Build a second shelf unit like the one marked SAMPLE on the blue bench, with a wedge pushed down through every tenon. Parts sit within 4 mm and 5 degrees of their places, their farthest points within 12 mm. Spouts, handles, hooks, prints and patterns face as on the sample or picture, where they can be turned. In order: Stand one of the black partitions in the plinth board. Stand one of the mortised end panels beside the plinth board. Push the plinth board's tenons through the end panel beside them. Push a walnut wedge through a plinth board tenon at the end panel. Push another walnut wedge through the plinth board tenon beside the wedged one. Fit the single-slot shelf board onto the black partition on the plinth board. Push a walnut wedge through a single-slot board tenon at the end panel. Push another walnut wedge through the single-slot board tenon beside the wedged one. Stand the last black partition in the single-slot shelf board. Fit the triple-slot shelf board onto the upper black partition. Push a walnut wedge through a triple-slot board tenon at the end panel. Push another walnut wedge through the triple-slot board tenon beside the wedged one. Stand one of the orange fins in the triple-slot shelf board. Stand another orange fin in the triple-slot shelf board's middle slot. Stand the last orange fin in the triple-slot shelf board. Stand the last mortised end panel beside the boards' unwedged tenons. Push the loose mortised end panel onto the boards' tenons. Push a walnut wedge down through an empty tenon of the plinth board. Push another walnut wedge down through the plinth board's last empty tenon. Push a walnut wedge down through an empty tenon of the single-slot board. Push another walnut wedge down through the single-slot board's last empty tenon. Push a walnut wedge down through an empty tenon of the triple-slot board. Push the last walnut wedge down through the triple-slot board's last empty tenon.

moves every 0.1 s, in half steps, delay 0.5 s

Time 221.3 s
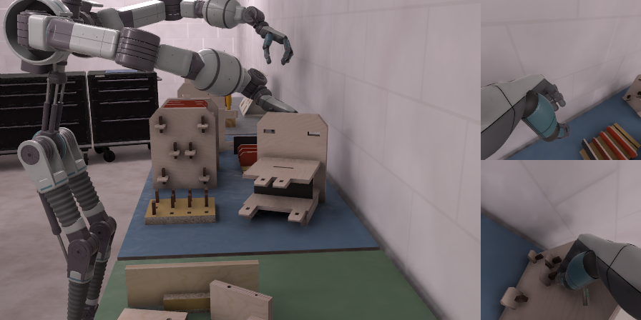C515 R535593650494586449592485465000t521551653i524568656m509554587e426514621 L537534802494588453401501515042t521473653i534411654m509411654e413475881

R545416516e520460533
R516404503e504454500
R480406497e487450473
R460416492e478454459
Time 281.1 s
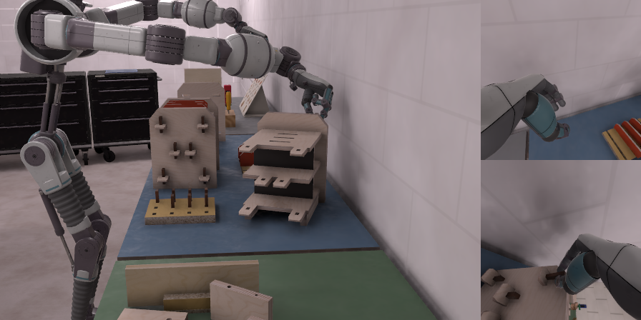C515 R560569643486573433593487466000t521545653i525573655m509556579e443511635 L519534846504588453400501493042t521473653i534411654m509411654e379475897

R500466502t500499502i499499501m500499514
R500462502t500501501i500496500
R498472500502498498500t500503501i500494500
R500486500504498496500t500505500i501494500
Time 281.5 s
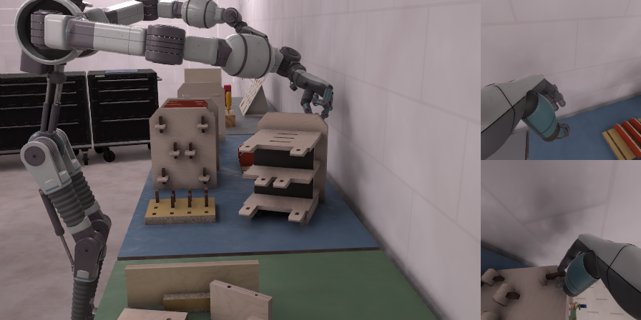C515 R560569643486573433593487466002t522543652i525575654m509556579e443511635 L519534846504588453400501493042t521473653i534411654m509411654e379475897

Ri501495500
Rt500505500i501495500
Rt500504500i500496500
R500500502t500505500
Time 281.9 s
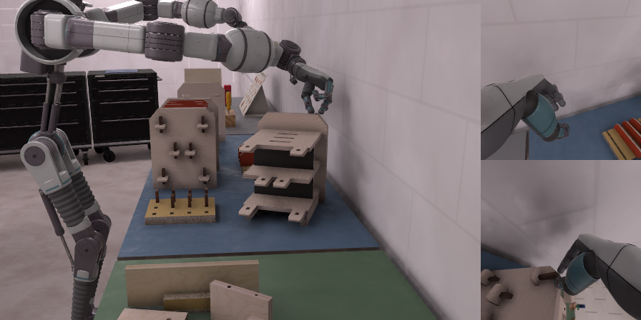C515 R560563643486573433593487466001t522542653i524573655m509554592e443509635 L519534846504588453400501493042t521473653i534411654m509411654e379475897

R498504500t500503499i500495499
R498510500t500504499i501495499m500500497
R496516496t500503499i501496499m500500496
R494516494m500500497e496500492
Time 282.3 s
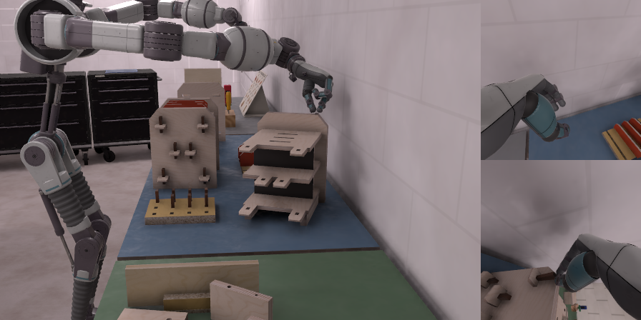C515 R560562643488574434593486467000t522548653i525567656m509555593e442508633 L519534846504588453400501493042t521473653i534411654m509411654e379475897

R495520490t501506498i501494498e495500490
R495526490t501510497i502490497m500500498
R497534490t502517494i503483493m500500496
R499542490i503481493
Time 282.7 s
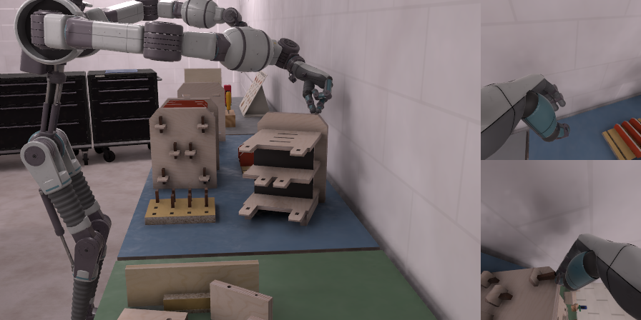C515 R560563643488574434593486467000t521549654i525565655m509555591e442508633 L519534846504588453400501493042t521473653i534411654m509411654e379475897

R499548488m500500496
R499556486m500500496
R501556484m500500496
R501548484t502511496i503485494m500500497
